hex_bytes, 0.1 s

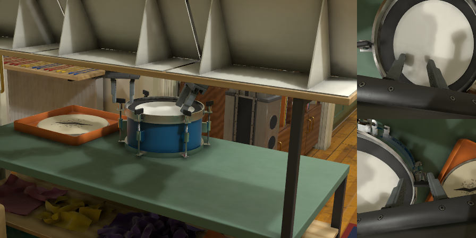R -173 407 1658, 0 100 0, -100 0 2, 46. L 23 420 1633, -44 90 0, -27 -13 95, 46. Base. Camera 1386, 1 27 96, 100 -3 0

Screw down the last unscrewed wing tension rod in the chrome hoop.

7887BB7FE8097FE7FD9527BD81D73884175B76A952800800800
